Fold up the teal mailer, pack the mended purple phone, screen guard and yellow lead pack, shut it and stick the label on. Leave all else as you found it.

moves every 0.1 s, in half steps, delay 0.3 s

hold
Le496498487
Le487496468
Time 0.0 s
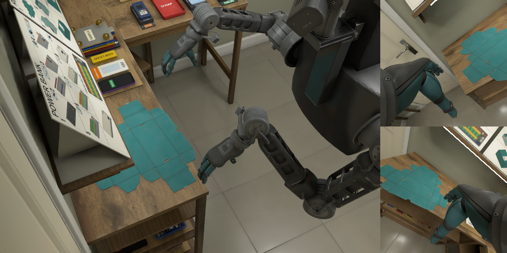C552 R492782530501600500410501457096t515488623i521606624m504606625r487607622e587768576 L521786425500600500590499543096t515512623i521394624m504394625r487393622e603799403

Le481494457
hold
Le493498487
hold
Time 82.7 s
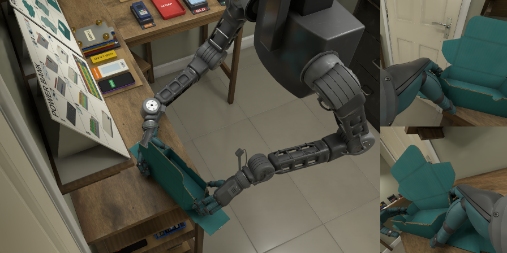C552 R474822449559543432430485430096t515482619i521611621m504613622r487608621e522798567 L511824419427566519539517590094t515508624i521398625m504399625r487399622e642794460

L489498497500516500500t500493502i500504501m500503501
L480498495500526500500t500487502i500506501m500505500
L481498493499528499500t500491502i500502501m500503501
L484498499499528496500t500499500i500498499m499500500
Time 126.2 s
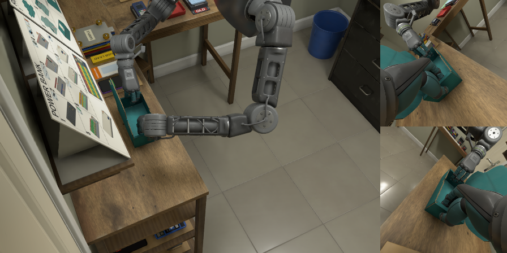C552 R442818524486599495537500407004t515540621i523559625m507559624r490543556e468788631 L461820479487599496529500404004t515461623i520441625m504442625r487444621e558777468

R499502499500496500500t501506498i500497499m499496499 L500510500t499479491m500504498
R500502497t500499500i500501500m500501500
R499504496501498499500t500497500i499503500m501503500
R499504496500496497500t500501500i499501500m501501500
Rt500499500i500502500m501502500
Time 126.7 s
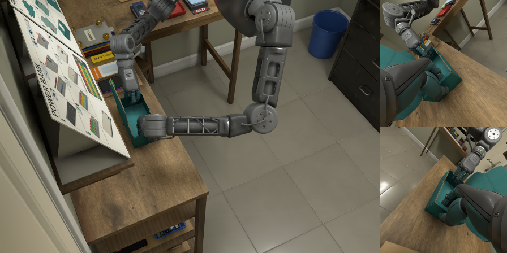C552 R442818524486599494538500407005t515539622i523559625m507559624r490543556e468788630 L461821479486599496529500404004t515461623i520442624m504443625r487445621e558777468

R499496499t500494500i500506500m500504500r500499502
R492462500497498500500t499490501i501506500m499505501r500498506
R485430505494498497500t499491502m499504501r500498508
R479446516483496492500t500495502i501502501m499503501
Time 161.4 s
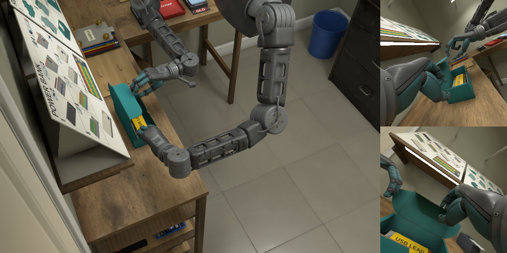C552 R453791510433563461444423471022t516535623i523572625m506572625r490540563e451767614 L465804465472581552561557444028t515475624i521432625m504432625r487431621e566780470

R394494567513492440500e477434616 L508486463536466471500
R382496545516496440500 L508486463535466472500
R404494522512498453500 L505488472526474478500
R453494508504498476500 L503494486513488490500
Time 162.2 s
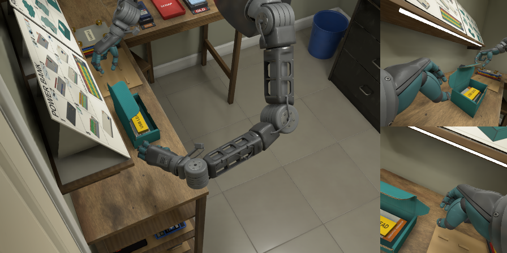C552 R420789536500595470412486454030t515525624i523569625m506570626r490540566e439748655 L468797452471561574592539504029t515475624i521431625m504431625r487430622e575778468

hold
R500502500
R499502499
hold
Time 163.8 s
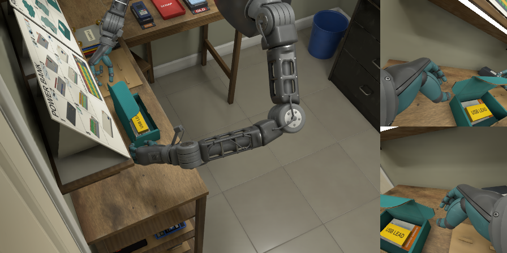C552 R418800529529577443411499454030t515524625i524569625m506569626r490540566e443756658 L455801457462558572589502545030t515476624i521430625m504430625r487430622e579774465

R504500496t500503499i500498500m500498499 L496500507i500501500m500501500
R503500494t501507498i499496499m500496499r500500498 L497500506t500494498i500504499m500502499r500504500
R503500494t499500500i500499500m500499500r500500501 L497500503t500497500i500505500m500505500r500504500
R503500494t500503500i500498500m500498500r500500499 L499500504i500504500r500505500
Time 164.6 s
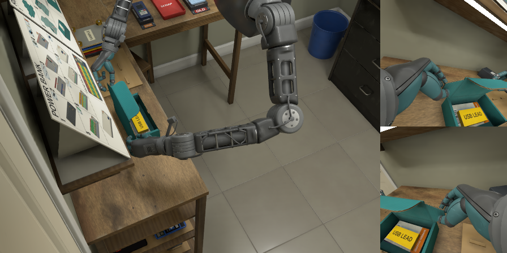C552 R421800522529576443411500454014t515533624i524562625m506562625r490540565e443759653 L451801463461557572588501547014t515468624i521439625m504439625r487441622e578775465

R510502498500512500500t500504500i500494500m500495500 L504502507500486500500t500495500i500504500m500505500
R514502503500528500500t500505500i500494500m500495500 L510502510500472500500i500504500m500505500
R517502505500534500500t500502499 L514502511500466500500t500495500i500505500m500504500
R516502504501534501500t500506498i499497498m500498498 L513500512500466500500t500498499i500501500m500501499r500503500
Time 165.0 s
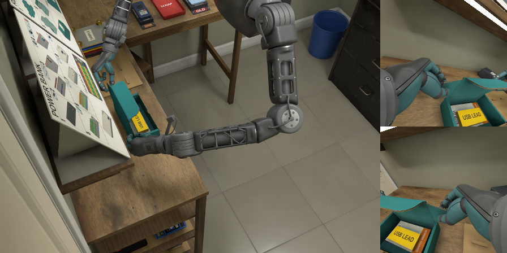C552 R422800521529576442411499455006t515536625i524556626m506556626r490540566e443758652 L451801464460557571587500549005t515464624i521443625m504445625r487448622e578775466

R517502503501534501500t501513495i499495497m500495496r500500497 L510500515501468501500t500492497i499503498m500503498
R518502501500534500500t502518494i498493497m500492496 L512500517501468501500t501486495i499506497m500505497
R523502500500534500500t503516494m499491496r500500497e515526470 L512500520501466501500t503483494i499508497m500507497
R523500497500534500500i498493497r500500497e515524464 L510500521500464500500t503485494m501508496
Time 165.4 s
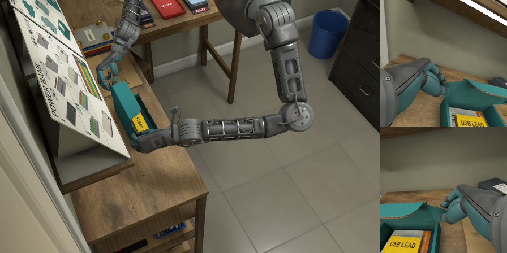C552 R424800522513577437402499478000t514538624i523552625m506554625r490540566e447765650 L453801466444558559573501568001t515462625i521447625m504446626r487450622e587773466

R525502494500534500500t503514495m499490495e518526459 L509502522500464500500m501509496
R527502490500534500500r500500497e519528452 L506502525501464501500i500509496
R528502485500534500500e520526444 L503502528503466500500t504487495
R529502481500534500500i498491496r500501497e523524439 L501502528503466500500e472550607
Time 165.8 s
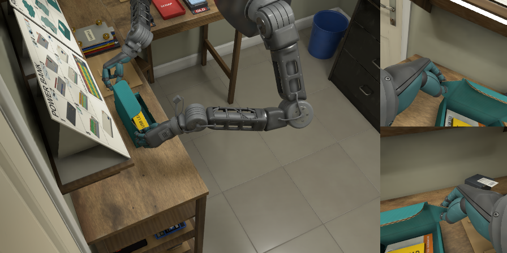C552 R427800523497577436400499504000t514541623i523553625m506555625r490540561e450771645 L455801469431558543554501584000t514459623i520447625m504445626r487451622e591785480

R528502477500534500500i498490496m499493497e524520434 L498502531500466500500e467540607
R528502477500530500500t502511496i499492497m500495498 L496502533500468500500t501489496i499508497m500504498e468530591
R524502481500518500500t500504499i500497499m500499500r500499501 L498502528501480499500t500496499i500503499m500501500e480516556
R520502485t499499500i499500500m500502501 L499502521t499500500i500500499m500498501r500499500e495504526
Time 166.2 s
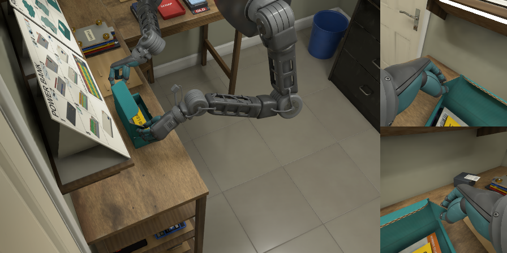C552 R431800521480577439405499530000t515541624i523555626m506553624r490541558e454777635 L456801473422557524530501595000t516460624i521446625m504448625r487451622e588797502

R518502490t498498499i499501499m500505500 L502502518t499502499i500498499m500496500r500497500e502500513
R518502493t498501499i499497499m500501500 L502502518t498499499i500502500m500499500r500499500e504500510
R518504493t499499500i500498499m500502500 L502502518t499500500i500502500m500498500r500498500e506500500
R517502491t499491500i500505499m500509500r500500502 L500502517t499508500i500495499m500490500r500487500e508498491
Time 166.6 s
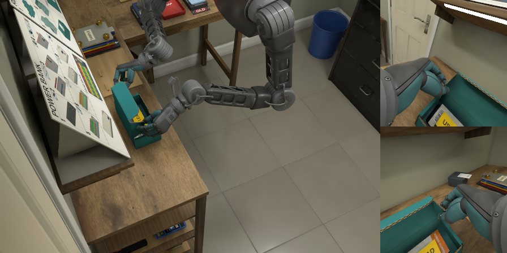C552 R435800519472576442409499542002t517539624i524559627m506553625r490540558e458779626 L456801477419558514517501598003t517462624i521442626m504447626r487451622e584801515

R518502484501494499500t499485500i500509498m500513501r500500504 L496502521500506500500t499514500i500491498m500488500r500482500e505498489
R517502477501490499500t499487500i499508498r500500505 L489502526500510500500i500492498m500489500e501498490
R512502473500488500500t500495500i500503498r500500505 L484502526500510500500t500505500i500496499e496500490
R507502476500486500500 L482502519501512499500
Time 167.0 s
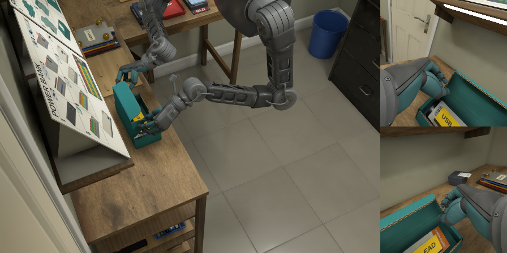C552 R438800518473576442409499541015t515533624i524566626m506560624r490540560e459780624 L457801480419558514518501598015t516467624i521435626m504440625r487442622e586801516

R496504499500478500500i500495499 L496504496501522499500t500499500i500504499
R483504523501468499500i500494500 L511504469500532500500
R475504537501462499500i500494500 L516504457500538500500i501503500
R474502539500460500500e469472590 L515504456501538499500i501502500
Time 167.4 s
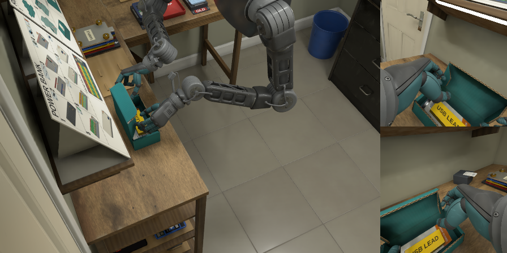C552 R440800513478576439406499533031t515525624i523574625m506568625r490540565e459779622 L455801485421557521526501596031t515475624i521427625m504432625r487432622e586800513

R472502534499462499500i500497500e472466581 L509500459500538500500i500502501
R471502527499464499500i500500501 L504500462500538500500
R471500522500464500500 L499500466501538499500
R471498516500464500500 L498500468501536499500
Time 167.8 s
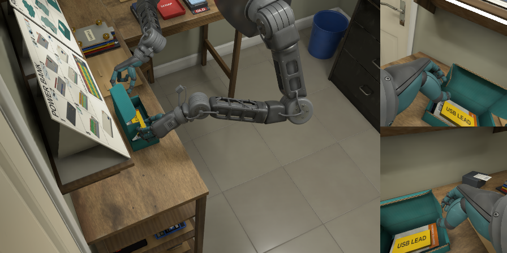C552 R435801521495577436400499506028t515525624i523568624m506568625r490540566e453776639 L458802477430558541551501586029t515475624i521431624m504432625r487432622e594790489

R472498512500468500500 L494500469500530500500e474394414
R475500509500474500500 L494500469501524499500e472432448
R477500506501476499500 L492500473501524499500
R473500499501470499500 L483500478500528500500
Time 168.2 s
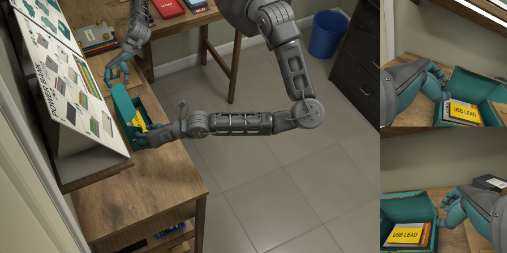C552 R430801525512577437402499480028t515525624i523568625m506568625r490540566e449768652 L458802470444558559573501569028t515475624i521432625m504432625r487432622e594766463

R466498489499466499500 L470500482500534500500
R471498475499468499500 L462498499501536501500
R485498461500470500500t500499500e475462459 L458496515501532501500
R506498450500478500500t500501500e482476452 L464500532500522500500
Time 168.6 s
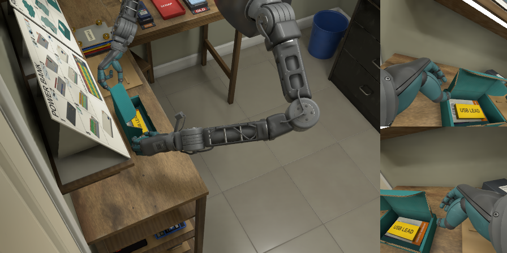C552 R425801525526577441409500459028t515525624i523568625m506568625r490540566e445762655 L456802464456558569585500553028t515475624i521432625m504432625r487432622e588760457

R520498450499488501500t500502500i500498500m500499500e492494453 L471500544499512499500r500503500
R529502456t500504499i500497499m500498499 L478502548t501495499i500502500m500501500r500505500
R529502461t502509498i500495499m500495498r500501498 L484502548t501489498i500505499m500503499
R522502466r500500497 L485502544t502483496i500509498m501505499
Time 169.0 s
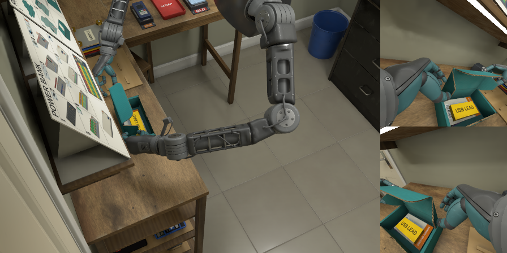C552 R424801516537577447418499442028t514525624i523568626m506568625r490540566e441754648 L448802469471557577594501535029t515476624i521432625m504432625r487432622e574768460

R514500474t503509498i500497499m500497499r500500497 L486500531t501485496
R512498479t502507499i500497500m500497500r500500497 L489500523501502501500t501490497i501505499m500504499r500502500
Rt501506499i499496499 L495502511t500497500i501500501r500503500
R501498493t501507499i499495499m500497499r500501497 L496500507t500499500i500501501m500503500r500504500
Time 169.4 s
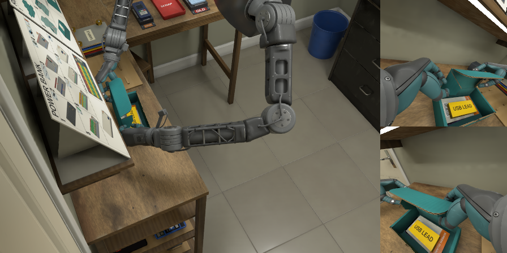C552 R428801509537577447419499442017t514531623i523563625m506563624r490540562e441756641 L445802477472558577594500534010t516463622i520441623m504435624r487436622e571769461

R500498494t501508498i499493498m500496499 L496500504t499500501
Rt501508498i500493498m500496499r500501498 Lt500497499i500502500m500503500r500503500
R503500494t501508498i500492498m500496499r500501498 L496500501t500496499i500503499
R503500497i499492498 L499500501t500499500i500501500r501500500
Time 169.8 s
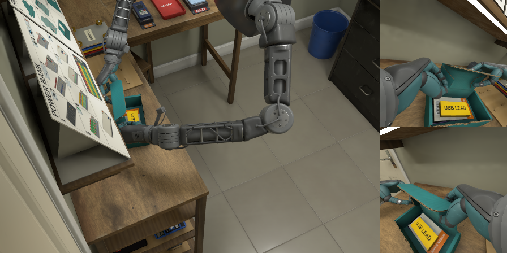C552 R429801507537576447419499442010t515536622i523562624m506560623r490541559e441757639 L443802479472557577594500534001t517457620i520444623m504440624r487440622e570770461

Rt501506498i499493498 Lt499509503i500494502m500494502r500495500
R501498501t500502499i500497499m500499500 L504502499t499516503i501489502m500490502r500491500
R499498507t500500499i500500499m500501500r500500501 L506502494t499514503m500492502r500493500
R487498537t500498500i500502500m500503500 L521500467t500510501i501489501m500492501r500494500
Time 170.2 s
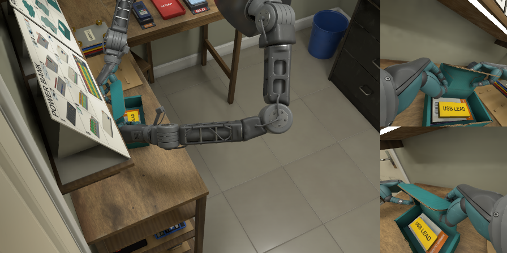C552 R429801507537576447419499442007t515537622i523562625m506556622r490542557e441757638 L443802479472557577594500533000t516457621i520445623m504443623r488441622e569770461

R470498571t499497500i500504500m500505500 L540498436i500490501m500497500
R458500587e494472575 L548500418t500503500i500495500
R453502583t499499500i500501500 L542502419i500501500
R467500552t500497500i500501500m500504501r500499502 L523500444i500503500
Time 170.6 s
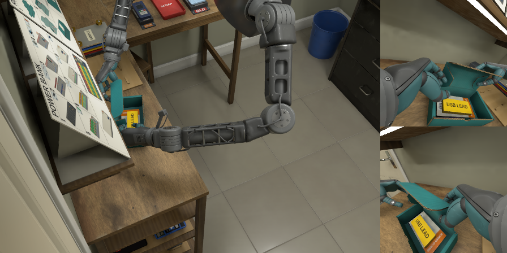C552 R427801512537576447419499442011t515534622i523564625m506558622r490542558e441757641 L446802474472557577594501534026t515473624i521432625m504432625r487432622e571770461

R488500519t500495501m500506502r500499505 L508498480
Rt500494502i500502501r500498506 L501500499
R500500500m500504502r500499505
hold
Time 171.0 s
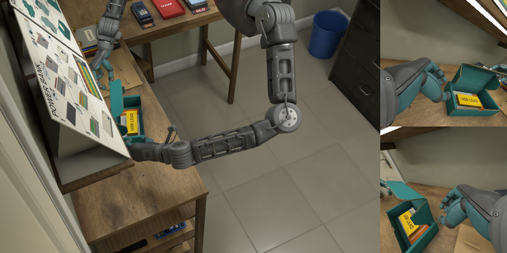C552 R420801526537576447419499442018t515531622i524566625m506563623r490542559e441752655 L453802461472557577594501534029t515475624i521431625m504432625r487431622e575768460

Rt501499500r500500502
hold
R500498500
Rt500499500
hold
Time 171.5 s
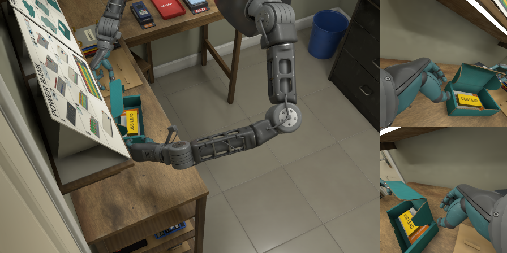C552 R420801526537577447419499442027t515526624i524568626m506568625r490540565e441752655 L454802461472557577594500534028t515475624i521432625m504432625r487431622e575768460

hold
R516500512507486513500 L503500503483520509500
R534500525512472525500 L504500504466538518500
R540498530513466532500 L506498506462546522500
R542500529513464532500 L507498507462548522500
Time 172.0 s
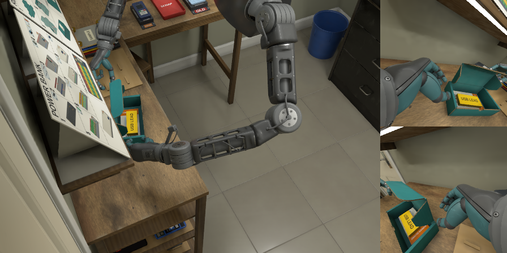C552 R420801526537577447419499442027t515525624i524568626m506568625r490540566e441752655 L453802461472557577594500534028t515475624i521432625m504432625r487431622e575768460

R544500526515464531500 L507500507462548522500
R543500525515466531500 L507500507461546521500
R541502518513466532500e493474504 L507500510461546521500
R541504509512466531500 L509500508461548521500
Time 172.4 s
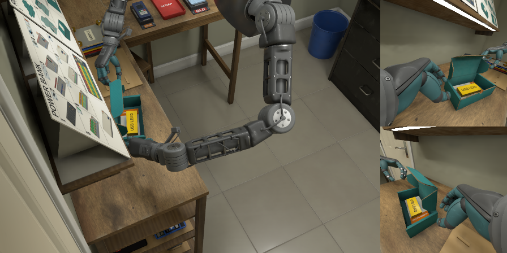C552 R428801532529588463436489424028t515525624i524568626m506568625r490540566e440747659 L455802462485573567598520500028t515475624i521432625m504432625r487431622e569769460

R541504498513464529500 L507502510464548520500
R542504491515464531500 L507502510464546520500e486486492
R541506487515466531500 L507502513462546522500
R539508482515466531500 L507502515461546521500
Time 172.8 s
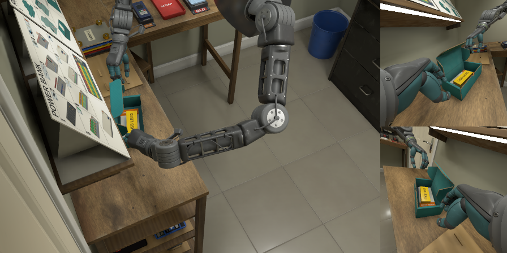C552 R436802537514596478461485409028t515525624i524568626m506568625r490540566e439742660 L457803463492588547586529459028t515475624i521432625m504432625r487431622e563768460

R535510472513466532500 L502506521461548521500
R528512463512466531500 L499510527462548522500
R516522449512468528500 L491512538462546522500
R505530441512472525500 L483520550465544519500
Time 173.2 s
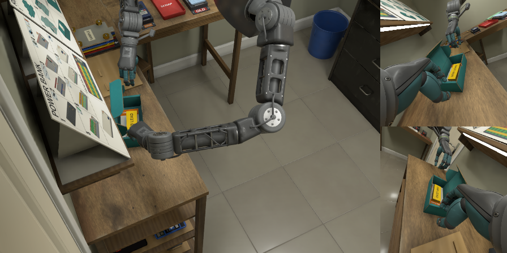C552 R444803535495599490489489401028t515525624i524568626m506568625r490540566e436740653 L459804464490597523561525425028t515475624i521432625m504432625r487431622e561766458

R495538459507484515500e500502442 L474534544472536515500
R487542485502494507500 L472546532482524510500
R483544497 L476556516492510506500
R486544500i500499500m500499500 L480554503t500497500i500503500m500503500r500503500
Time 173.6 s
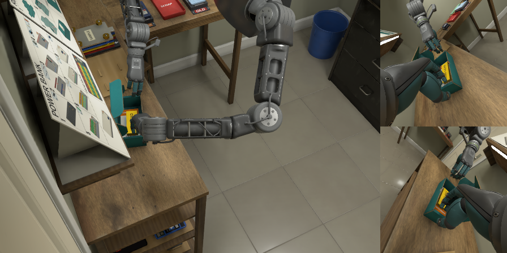C552 R447808525475597495514499401028t515525624i524568626m506568625r490540566e435739637 L456807472478598501528507404028t515475624i521432625m504432625r487431622e558766459

R491526497t501507499i500496499m500496499r500500499 L489534495t500493499i500504499m500502500
Rt500503500i500498500m500498500r500500501 L496510496500500500500t500498500i500502500m500502500
Rt501509498i499495499m500496498r500500499 L500502500t501491498i500505499m500503499
Rt499502500i500498500m500497500r500500501 Lt500499500i500503500m500503500r500503500
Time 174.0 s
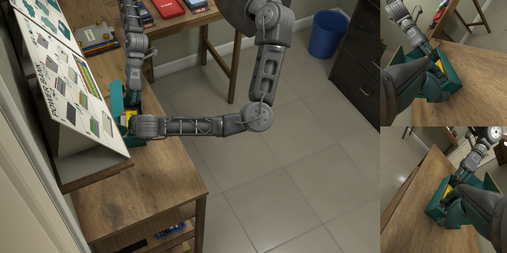C552 R444817523473596495517500401027t515525624i524568626m506568625r490540566e436742634 L451818476473596496517500401027t515474624i521432625m504432625r487432622e553770463

Rt500505499i500497499m500497499r500500499 Lt500495499i500503499m500502500
R500500500t501514496i499493498m500493498r500500497 Lt499502502i500500501m500501501
Rt503525490i498487496m500488495 Lt500494498i500504499m500502499
Rt502520492i499491497m500491496r500500497 Lt500503501i500498501m500500501
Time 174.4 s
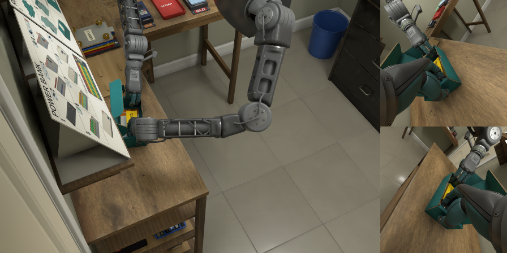C552 R444818522473596495517500401016t516532623i523563625m506563624r490540566e436743634 L450819475473596496517500401015t516467623i521438625m504436625r487435622e552770463

Rt501511497i500495499m500495499r500500497 Li500499500m500500501
Rt500509497i500496499m499496499 Lm500500501r500504500
Rt501517493i499491497m499492497r500500497 Lt501493498i500504499m500503498r500503500
Rt501515494i499492497m499493497r500501497 Lt502482494i499510497m500505497
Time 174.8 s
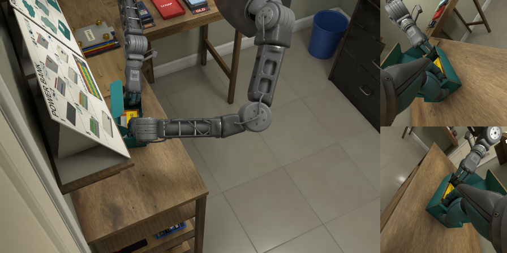C552 R444818522473596495517500401005t516539622i523558624m507558623r490540562e436743634 L451819475473596495517500401013t515467623i521440625m504438625r487437622e552770463

Rt501514495m500492497 Lt500497499i499500500m500502499r500503500
Rt501513496i499493498m500494498r500501498 Lt501489497i500503499m500503500
Rt501511496i499495498r500501498 Lt502481493i500508497m500505499
Rt501514495i499494499r500501499 Lt502476490i500511496m500506498
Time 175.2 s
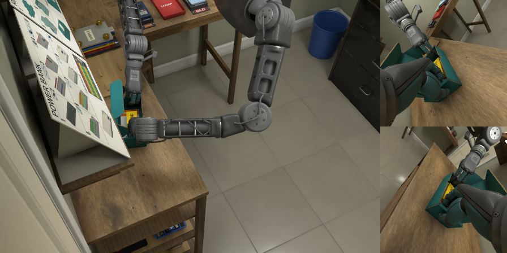C552 R444818522473596495517500401005t516538622i523558624m506558624r490541559e436743634 L451819475473596495517500402008t516465623i521442624m504440624r487440622e552770463

R500502500t502524489i498489496m499490495r500501499 Lt502476489r501506498
Rt502525489m499489495 Lt502475488i499512495m501507497
Rt503526488i498488495m499488494
L500500503
